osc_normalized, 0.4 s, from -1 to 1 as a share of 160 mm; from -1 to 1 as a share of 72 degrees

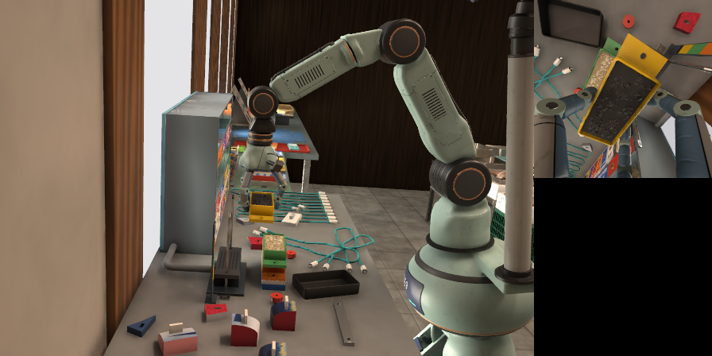R 474 30 198, 0 1 -100, 100 1 0, 66, tips 0 -48 147, 31 21 145, -31 22 146. Base. Camera 468 1254 577, -1 -97 -25, -100 0 7

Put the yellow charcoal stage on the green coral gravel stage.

[-0.049, -0.015, -0.335, 0.000, 0.000, 0.000, 0.28, 0.000, 0.000, 0.000, 0.000, 0.000, 0.000, -0.007, -0.003, 0.005, 0.000, 0.000, 0.000]
